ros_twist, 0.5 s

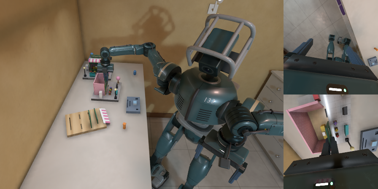R 123 -680 915, 0 0 -100, -69 72 0, 4. L 360 211 1110, 0 0 -100, 0 -100 0, 110. Base. Camera 777 227 1624, -61 -51 -60, -68 72 7

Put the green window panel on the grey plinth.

right_twist: {linear: {x: -0.001, y: 0.000, z: -0.020}, angular: {x: 0.00, y: 0.00, z: 0.00}}
right_gripper: {position: 0.000}
left_twist: {linear: {x: 0.000, y: 0.000, z: 0.000}, angular: {x: 0.00, y: 0.00, z: 0.00}}
left_gripper: {position: 0.110}
cmd_vel: {linear: {x: 0.000, y: 0.000}, angular: {z: 0.000}}
